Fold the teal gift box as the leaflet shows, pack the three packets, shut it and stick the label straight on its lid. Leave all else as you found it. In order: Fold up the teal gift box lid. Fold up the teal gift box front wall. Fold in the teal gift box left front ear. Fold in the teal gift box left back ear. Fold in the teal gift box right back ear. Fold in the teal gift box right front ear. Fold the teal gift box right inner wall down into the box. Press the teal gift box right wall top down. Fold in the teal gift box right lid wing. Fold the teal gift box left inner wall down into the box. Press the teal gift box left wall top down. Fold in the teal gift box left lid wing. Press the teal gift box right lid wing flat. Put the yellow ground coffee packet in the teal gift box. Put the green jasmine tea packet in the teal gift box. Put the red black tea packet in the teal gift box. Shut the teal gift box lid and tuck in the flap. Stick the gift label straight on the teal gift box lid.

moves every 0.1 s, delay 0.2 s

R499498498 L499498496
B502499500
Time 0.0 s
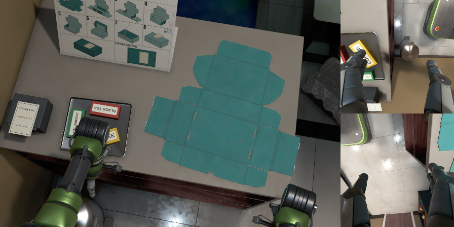C573 R581817254500600500525500597126t500425646i512574647m488574647e552732197 L447812299500600500475500403126t500575645i512426647m488426647e435715241

B506498499
B512496498
B517494498
B523492497
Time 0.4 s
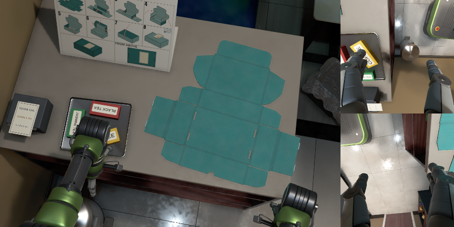C573 R582817255500600500525500597126t500425646i512574647m488574647e553732197 L448812300500600500475500403126t500575645i512426647m488426647e435714242

B529490496
B534488495
L500498498 B537487495
B541486494
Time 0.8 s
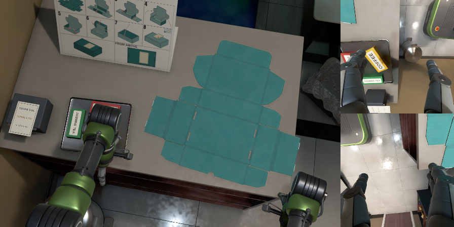C573 R589817264500600500526500597126t500425646i512574647m488574647e559731205 L456812310500600500474500403126t500575645i512426647m488426647e442714251

B544485494
B547484494
B548483493
B550482493
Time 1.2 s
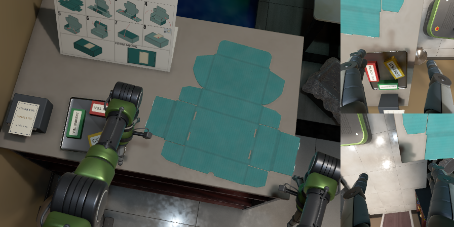C573 R604817280500600500528500596126t500425646i512574647m488574647e574732223 L472812328500600500472500404126t500575645i512426647m488426647e458714272

B550482493
R500499498 B550483493
B548483493
B547483494
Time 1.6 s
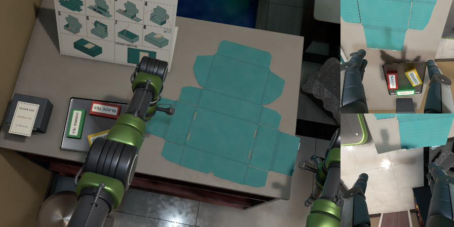C573 R619817294500600500530500596126t500425646i512574647m488574647e585732236 L487812345500600500470500405126t500575645i512426647m488426647e470714286

B545484494
B542486494
B538487494
B534488495
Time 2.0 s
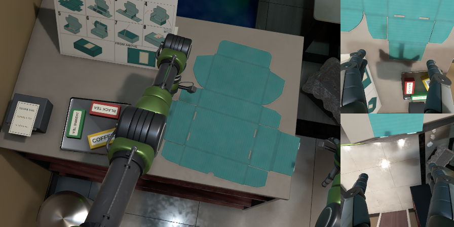C573 R634817309500600500531500595126t500425646i512574647m488574647e599732251 L503812363500600500468500405126t500575645i512426647m488426647e485714304

B529490496
B524492497
B518494498
B513495498
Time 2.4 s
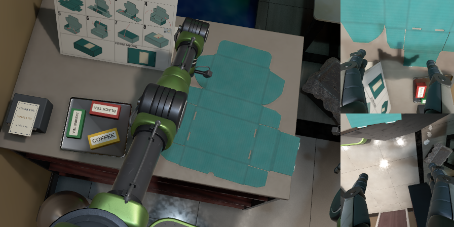C573 R645818319500600500533500594126t500425646i512574647m488574647e610732262 L515812375500600500467499406126t500575645i512426647m488426647e497714317

B507497499
hold
hold
hold
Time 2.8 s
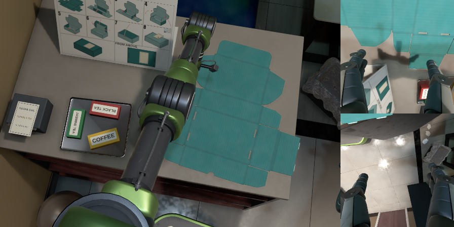C573 R649818322500600500533500594126t500425646i512574647m488574647e614732267 L519812379500600500467499406126t500575645i512426647m488426647e502714322

hold
hold
hold
hold
